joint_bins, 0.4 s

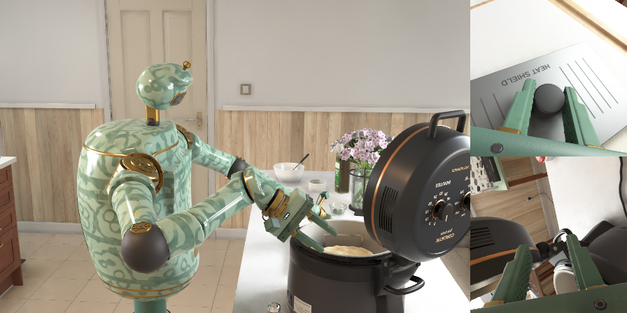R joints 63 74 -53 133 69 -84 -6, 490 -315 341, 82 1 -58, -58 0 -82, 38. L joints 54 48 -75 64 22 -52 -76, 618 499 54, 68 45 -57, 55 -83 0, 29. Torso joints 468. Base. Camera 386 -1435 792, -9 97 -23, 100 9 0

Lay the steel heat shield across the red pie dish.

128 128 128 128 128 129 128 88 142 148 136 168 160 96 114 44 128 128 128 128
